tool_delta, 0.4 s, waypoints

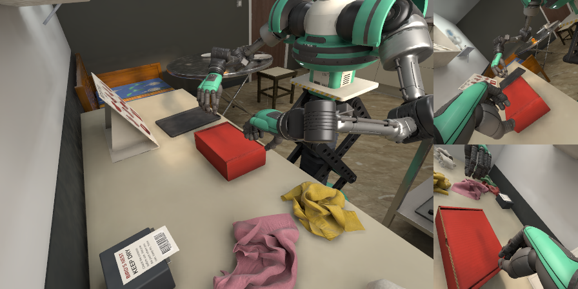R -40 346 777, -8 98 -16, -38 -18 -91, 0, tips 15 37 124, 21 51 126, 4 51 125, -12 51 122, -27 54 109. L 100 325 510, -18 91 37, 39 41 -82, 25, tips 15 -27 125, 21 -67 125, 4 -67 125, -13 -68 121, -27 -70 110. Base. Camera 1298, -4 54 84, 100 8 0

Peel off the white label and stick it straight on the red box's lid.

R500500500t500507498i500496498m500498499r500499500l500499500 L500500500500500500501t501500500i500500500m500500500r500500500l500501500 B504535400
